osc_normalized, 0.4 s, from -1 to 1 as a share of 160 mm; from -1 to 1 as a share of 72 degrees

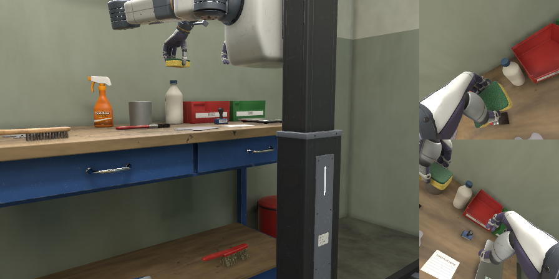R 459 -168 1191, 1 0 -100, 100 -2 1, 54, tips 15 12 124, 24 82 125, 7 82 125, -10 40 66, -22 39 59. L 552 53 1176, 0 0 -100, -98 -18 0, 48, tips 16 -11 125, 21 -75 126, 4 -74 125, -13 -71 122, -28 -71 109. Base. Camera -761 812 1009, 81 -57 -11, -58 -82 -1

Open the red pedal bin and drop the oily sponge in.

[0.000, 0.000, 0.000, 0.000, 0.000, 0.000, -0.14, 0.000, 0.000, 0.000, 0.000, 0.000, 0.000, 0.000, 0.000, 0.000, 0.000, 0.000, 0.000, 0.000, 0.000, 0.000, 0.000, 0.000, 0.000, 0.000, 0.000, 0.000, 0.31, 0.000, 0.000, 0.000, 0.000, 0.000, 0.000, 0.000, 0.000, 0.000, 0.000, 0.000, 0.000, 0.000, 0.000, 0.000, 0.007, -0.084, 0.007]
